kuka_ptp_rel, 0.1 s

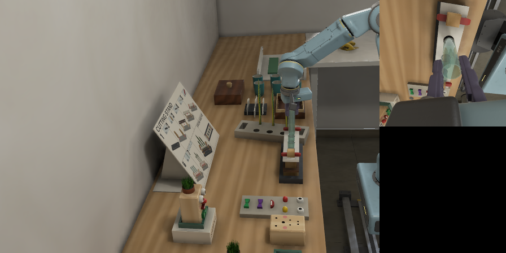R joints 55 11 49 119 -37 61 61, 437 -101 204, 5 -14 -99, -95 -32 0, 23. Torso joints 496. Camera 439 1421 959, 22 -86 -46, -98 -19 -11

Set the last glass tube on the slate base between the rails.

PTP_REL {A1 -0.44, A2 0.44, A3 -0.30, A4 0.48, A5 -0.19, A6 -0.74, A7 1.27}
GRIP(13.5)
